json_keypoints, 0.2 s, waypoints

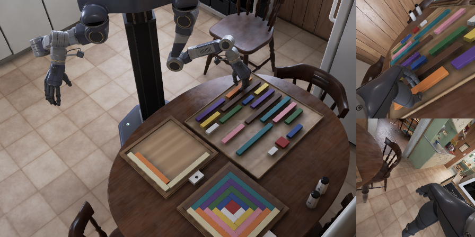R 332 -401 264, 0 0 -100, 88 -48 0, 96, tips 15 -12 123, 21 106 124, 4 106 125, -13 107 122, -28 104 102. L 260 438 28, 0 0 -100, -86 -51 0, 19, tips 15 -30 124, 23 -65 125, 6 -64 125, -10 -40 64, -21 -39 57. Base. Camera 1575 -97 1434, -64 10 -76, 21 98 -5
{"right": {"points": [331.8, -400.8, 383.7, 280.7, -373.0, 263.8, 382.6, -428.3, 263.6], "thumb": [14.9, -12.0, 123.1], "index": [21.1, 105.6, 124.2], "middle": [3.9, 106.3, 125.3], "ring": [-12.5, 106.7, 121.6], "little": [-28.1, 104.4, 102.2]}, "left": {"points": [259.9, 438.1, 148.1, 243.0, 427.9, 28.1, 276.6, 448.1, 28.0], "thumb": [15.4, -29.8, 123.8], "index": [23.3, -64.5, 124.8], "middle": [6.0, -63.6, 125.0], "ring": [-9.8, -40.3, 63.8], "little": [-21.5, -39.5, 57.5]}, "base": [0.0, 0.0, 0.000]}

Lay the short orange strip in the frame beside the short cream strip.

{"right": {"points": [331.9, -400.9, 383.7, 280.7, -373.0, 263.8, 382.6, -428.4, 263.6]}, "left": {"points": [262.5, 435.5, 163.5, 252.3, 429.4, 43.5, 272.6, 441.6, 43.5], "thumb": [16.3, -47.2, 118.2], "index": [22.4, -56.7, 122.9], "middle": [5.5, -55.1, 121.4], "ring": [-9.8, -40.3, 60.9], "little": [-20.5, -40.4, 55.1]}, "base": [0.0, -0.1, 0.000]}
